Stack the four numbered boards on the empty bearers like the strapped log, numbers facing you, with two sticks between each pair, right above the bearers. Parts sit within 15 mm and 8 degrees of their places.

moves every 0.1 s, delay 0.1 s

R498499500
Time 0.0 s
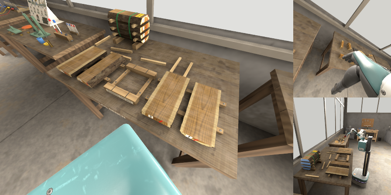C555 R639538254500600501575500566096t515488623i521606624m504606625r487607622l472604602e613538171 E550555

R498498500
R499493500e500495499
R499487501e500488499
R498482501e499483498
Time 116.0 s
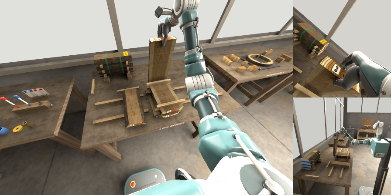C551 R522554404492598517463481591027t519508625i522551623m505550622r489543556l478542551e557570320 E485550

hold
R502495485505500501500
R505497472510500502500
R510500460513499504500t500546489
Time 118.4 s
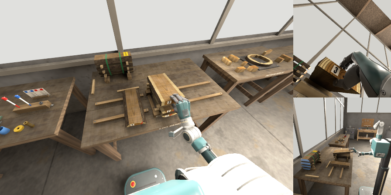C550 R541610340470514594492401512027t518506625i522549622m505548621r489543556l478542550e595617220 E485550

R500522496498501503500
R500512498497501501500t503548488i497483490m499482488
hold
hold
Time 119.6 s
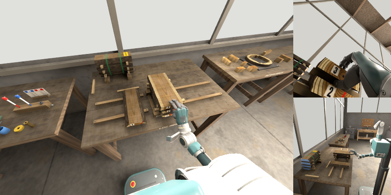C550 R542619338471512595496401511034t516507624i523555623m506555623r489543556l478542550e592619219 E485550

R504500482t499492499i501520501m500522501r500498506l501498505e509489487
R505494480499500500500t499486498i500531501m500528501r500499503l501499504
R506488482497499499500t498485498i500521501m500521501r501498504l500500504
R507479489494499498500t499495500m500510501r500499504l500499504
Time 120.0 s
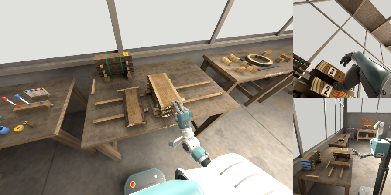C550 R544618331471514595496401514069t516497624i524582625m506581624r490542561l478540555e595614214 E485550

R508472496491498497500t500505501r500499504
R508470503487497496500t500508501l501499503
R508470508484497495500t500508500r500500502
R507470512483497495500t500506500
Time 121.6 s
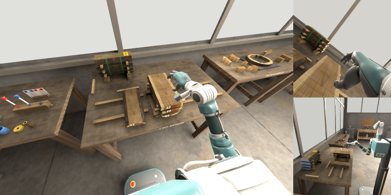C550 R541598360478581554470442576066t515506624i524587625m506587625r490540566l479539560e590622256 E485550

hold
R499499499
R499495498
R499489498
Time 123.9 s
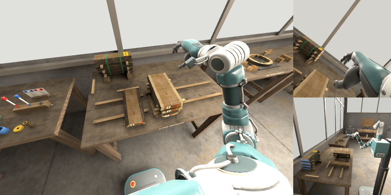C550 R541558360478581554470442575066t515506624i524587625m506587625r490540566l479539560e597600285 E485550

hold
B501500503
B504499510
B509498522
B514498534
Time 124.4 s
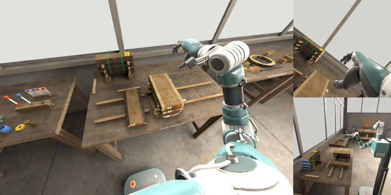C550 R541558360478581554470441575066t515506624i524587625m506587625r490540566l479539560e598600285 E485550

B518498545
B522497554
B525497562
B527497568
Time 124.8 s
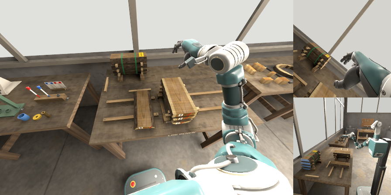C550 R541558360478581554470442575066t515506624i524587625m506587625r490540566l479539560e599600282 E485550

B529497572
B530497576
B531497578
R499499498 B531497578
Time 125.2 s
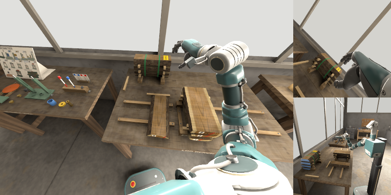C550 R540558360478581554470442575066t515506624i524587625m506587625r490540566l479539560e599600281 E485550

B530496575
B528497572
B526497566
R499499498500500500500 B524497559
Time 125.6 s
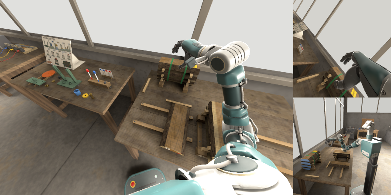C550 R541558360478581554470442575066t515506624i524587625m506587625r490540566l479539560e599599281 E485550

R499499498 B520497551
B516498542
B512498531
B508499519
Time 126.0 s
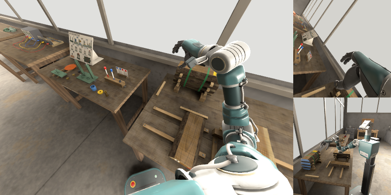C550 R541558359478581554470442576066t515506624i524587625m506587625r490540566l479539560e598599283 E485550

B503499508
hold
hold
hold
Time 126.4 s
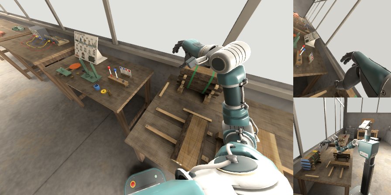C550 R541558360478581554470442576066t515506624i524587625m506587625r490540566l479539560e597600285 E485550

hold
hold
hold
hold
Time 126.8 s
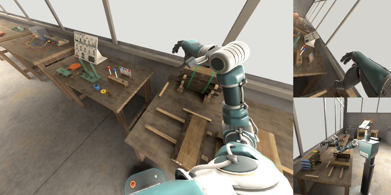C550 R541558360478581554470442576066t515506624i524587625m506587625r490540566l479539560e597600285 E485550

R499504500500499499500t500503500i500497500m500498500
R498510502499498498500t500509500i500491500m500492500
R497519506498496496500t500513500i500487500m500488500
R496528509497494494500t500512500i500489500m500488500
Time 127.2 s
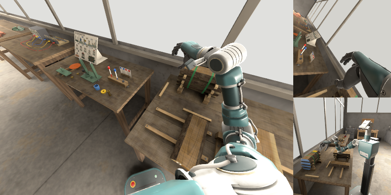C550 R541562361478582552467443575054t515512624i524581625m506581625r490540566l479539560e597600284 E485550

R496538512496492493500i500496500m500497500r500500499l500500499
R496545515495491492500t500499500m500499500r500499500l500501500
R495548516495490491500t500499500i500500501l500500501
R495548516495490491500t501512497i499493499m500492498r500500499l500500499
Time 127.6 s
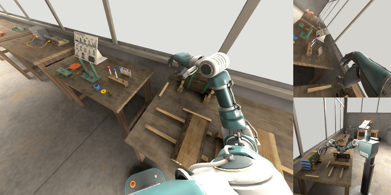C550 R539579367482588544452453574040t515519624i524574625m506575625r490540566l479539559e598603281 E485550

R495548515495490491500t500501500i500498500m500498500r500501500l501500500e496505500
R495548515496490490500t500506500i500496500m500498500
R495548516496490490500t499496501i500502500m500502501r500500501l500500501
R495548516495490491500
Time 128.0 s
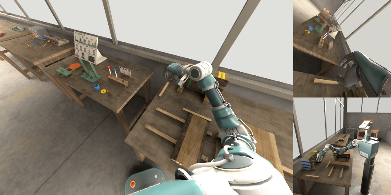C550 R537601374489593536435466568030t515525624i523570625m506571625r490540566l479539559e597604280 E485550

R495548516495490491500i500502500
R495548516496490491500
R495547516496491491500
R495547515495491490500
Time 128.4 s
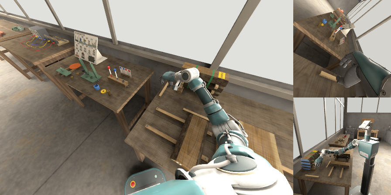C550 R535623382497596528421480559035t515522624i523572625m506572625r490540566l478539560e592605285 E485550

R496544514496491491500
R496540512497492493500
R498532509497494495500
R499524506498496496500
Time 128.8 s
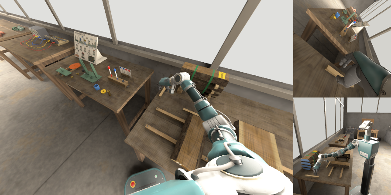C550 R534642388505597522413494549035t515522624i523572625m506572625r490540566l478539560e584606291 E485550

R499514503
R499507501
R500502500
hold
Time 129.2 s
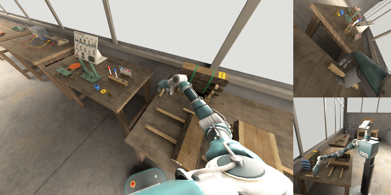C550 R534648390507597521412497547035t515522624i523572625m506572625r490540566l478539560e580606293 E485550

hold
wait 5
R497506500t500505500i500495500m500495500
R494514502500501500500t500511500i500489500m500489500
R495516502t500511500i500488500m500488500
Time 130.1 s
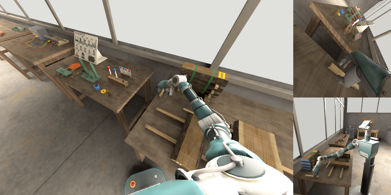C550 R533650390507597521412496547029t515525624i523569625m506569625r490540566l478539560e580607294 E485550

R499513501t500510500i500490500m500490500
R500508500t501502499i500499499m500499499l501500499
R500505499t501509497i499497498m500497498r500500497l501500498
Rt502517494i499494497m500494496l501500497
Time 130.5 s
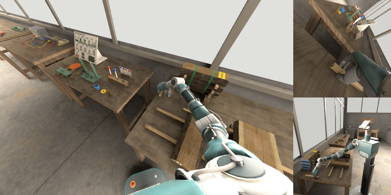C550 R532654391507597521412496548015t515531624i524561625m506561625r490540566l479539559e577608294 E485550

R500501499500500499500i499493498r500500497
R500496498t502517495i499492498m500492497r500500497l501500497
R500488497r500500497
R499474497r500500497l500500498
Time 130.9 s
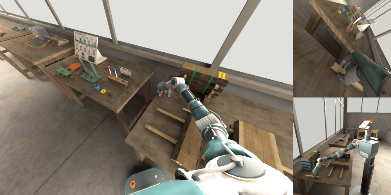C550 R533654391508597521412497548013t515533624i524561625m507561625r490540562l479539556e577608294 E485550

R498461497r500500497l500500498
R498452497
R499447498r500501498l500501498
R499444499
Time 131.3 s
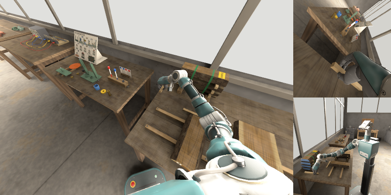C550 R532636390508597522412497548013t515533624i524561625m507561625r490540559l479539553e581604295 E485550

R499444499
R499445499r500501499l500501499
R500446500
R499451500
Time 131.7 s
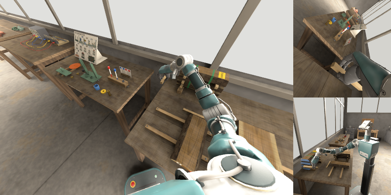C550 R532612390508597522412497547013t515533624i524561625m507561625r490541557l479541552e583596301 E485550

R499458499r499501499l500501499
R499470498
R499480499
R499490499
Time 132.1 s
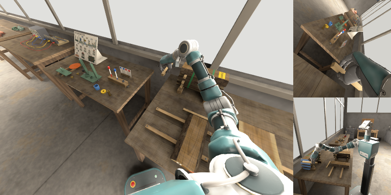C550 R532597390508597521412497547013t515533624i524561625m507561625r490542556l478542551e582589306 E485550

hold
hold
hold
hold
B500501497
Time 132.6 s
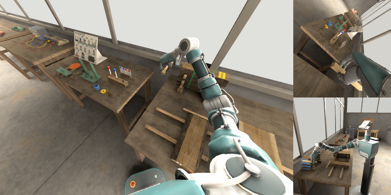C550 R532595390508597521412497547013t515533624i524561625m507561625r490542556l478542551e581588306 E485550

B499506490
B498513478
Rt503516494m499491496r500501499 B497519466
R498498497 B497525456
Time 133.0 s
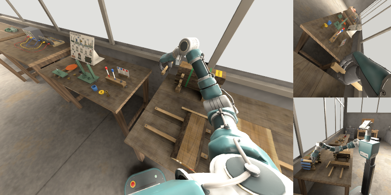C551 R532595390508597521412497547013t515533624i524561625m507561625r490542556l478542551e580588307 E485550

B496530447
B496535439
B496539433
B496542428
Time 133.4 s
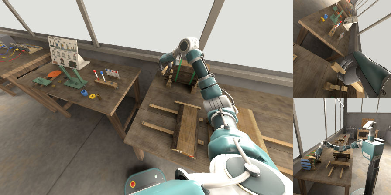C550 R532595390508597521412497547013t516533624i524561625m506561625r490543556l478542551e580588309 E485550

B496543424
B496544422
B496544422
B497543424
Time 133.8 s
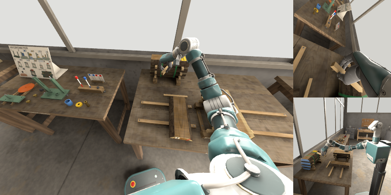C550 R532595390508597521412497547013t516533624i524561625m506561625r490543556l478542551e581588310 E485550

B497541428
B496538434
B496534440
B497529448
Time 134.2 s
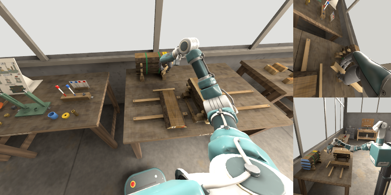C550 R532595390508597521412497547013t516533624i524561625m506561625r490543556l478542551e581588309 E485550

B497524457
B498518467
B498512478
B499506490
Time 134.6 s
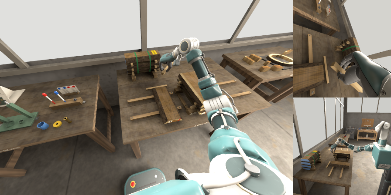C550 R532595390508597521412497547013t516533624i524561625m506561625r490543556l478542551e582588308 E485550

hold
hold
hold
hold
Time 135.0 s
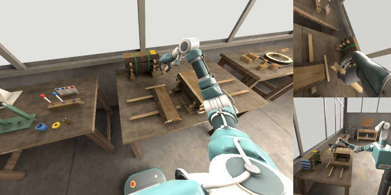C550 R532595390508597521412497547013t516533624i524561625m506561625r490543556l478542551e581588306 E485550

R502499498500502500500
R506501500500504500500
R512503502501508500500t501516495
R518505503501511500500
